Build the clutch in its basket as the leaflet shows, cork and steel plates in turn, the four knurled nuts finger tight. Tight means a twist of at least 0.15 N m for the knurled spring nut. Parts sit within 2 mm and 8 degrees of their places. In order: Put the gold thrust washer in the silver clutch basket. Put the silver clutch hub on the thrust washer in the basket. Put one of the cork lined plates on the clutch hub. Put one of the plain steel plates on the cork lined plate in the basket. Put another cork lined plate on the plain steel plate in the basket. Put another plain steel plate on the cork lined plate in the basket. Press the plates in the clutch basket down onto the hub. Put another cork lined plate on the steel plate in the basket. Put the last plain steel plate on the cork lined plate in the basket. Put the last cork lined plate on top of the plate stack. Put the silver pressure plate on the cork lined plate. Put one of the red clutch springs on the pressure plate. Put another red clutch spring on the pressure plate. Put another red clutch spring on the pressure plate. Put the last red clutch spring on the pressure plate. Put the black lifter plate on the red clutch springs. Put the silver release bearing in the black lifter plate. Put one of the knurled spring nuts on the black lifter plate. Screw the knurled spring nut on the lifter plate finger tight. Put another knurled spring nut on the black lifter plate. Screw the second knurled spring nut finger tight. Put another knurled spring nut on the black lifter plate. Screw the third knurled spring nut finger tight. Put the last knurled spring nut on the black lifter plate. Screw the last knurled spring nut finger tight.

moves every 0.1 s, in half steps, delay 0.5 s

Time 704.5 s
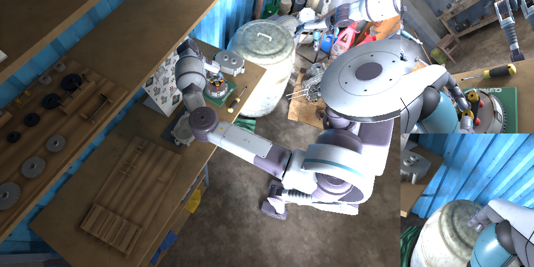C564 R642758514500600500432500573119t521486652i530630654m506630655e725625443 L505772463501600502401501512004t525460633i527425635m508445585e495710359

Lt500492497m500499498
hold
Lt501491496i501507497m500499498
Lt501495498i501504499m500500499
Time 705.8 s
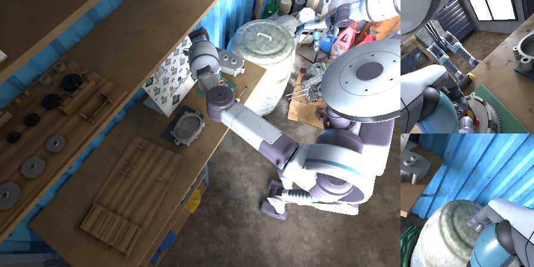C564 R642758514500600500432500573119t521486652i530630654m506630655e725626443 L506772463500600500434500575005t524460633i527424635m508445582e511705380

L498494500500442500500e465504462
L496496501502414500500m500500505
L496498501502394500500m500500507e424516408
L493498497502386498500m500500508
L495496497504386497500m500500506e419514370
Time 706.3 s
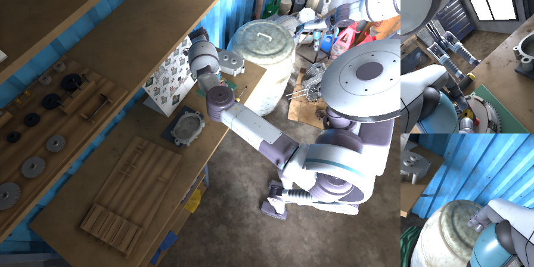C564 R642758514500600500432500573119t521486652i530630654m506630655e725626443 L506772463500600500433501575007t524462633i526423635m508445582e511706380

L495498497504388497500m500500504
L498496498504392497500e439494377
L500500498506400497500i500500499
L500498498506410497500e461448411
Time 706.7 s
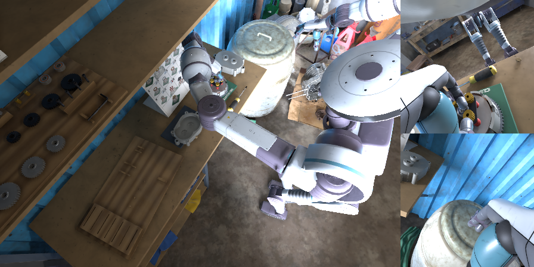C564 R642758514500600500432500573119t521486652i530630654m506630655e725625443 L506771463499600499407499536008t524462633i526422636m508446585e501708368

L500498498506422497500
L500496498504432499500e484428454
L502502498504440499500
L500498498502442500500
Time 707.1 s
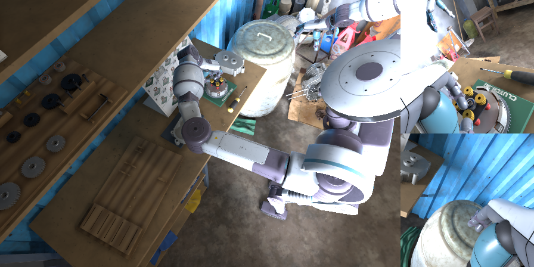C564 R642758514500600500432500573119t521486652i530630654m506630655e725626443 L505771463499600498414498449008t524462633i526421636m508446592e487708344

L502500498502444500500e506416497
L502498498502446502500e506434501
L502500498500446502500e502480498
L502504498500446500500e495532493
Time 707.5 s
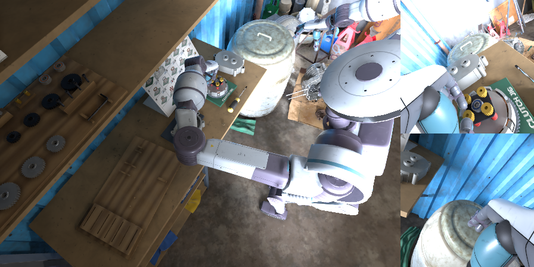C564 R642758514500600500432500573119t521486652i530630654m506630655e725625443 L505771463500600499455499410008t524462633i526421635m508446592e481697330

L500500498500436502500e493568495
L499502496500424502500e497602505
L498500498500412502500e507590527
L500500498498402502500
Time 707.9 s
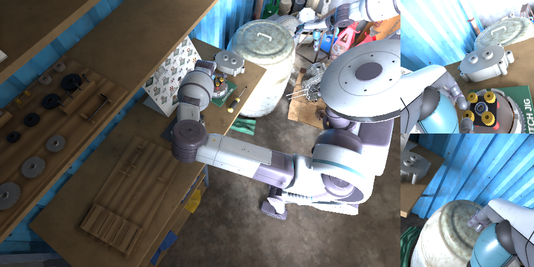C564 R642758514500600500432500573119t521486652i530630654m506630655e725625443 L504771462501600500490500401008t524462633i526421635m508446592e482682329

L504500499499396504500
L506500501497392505500e539512601
L506500501497388505500e549496613
L504500501494386503500e555498612
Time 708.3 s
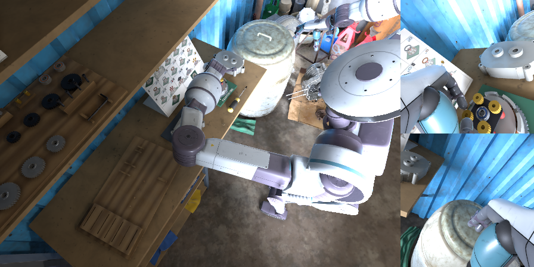C564 R642758514500600500432500573119t521486652i530630654m506630655e725626443 L505771461501600500539499408008t524462633i526421635m508446592e481694328

L504500499494392503500e558502605
L506506499494412503500
L504504501494438503500e539500560
L502506500496466503500
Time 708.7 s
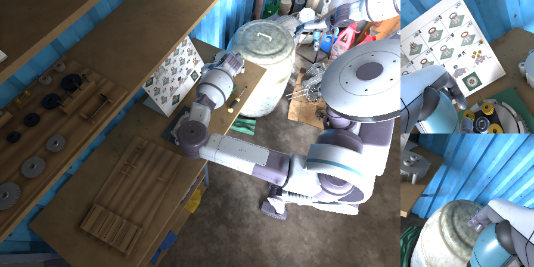C564 R642758514500600500432500573119t521486652i530630654m506630655e725626443 L505771461502600501590499457008t524462633i526421635m508446592e485702341

L500498500
hold
hold
Lt500498500i500502500
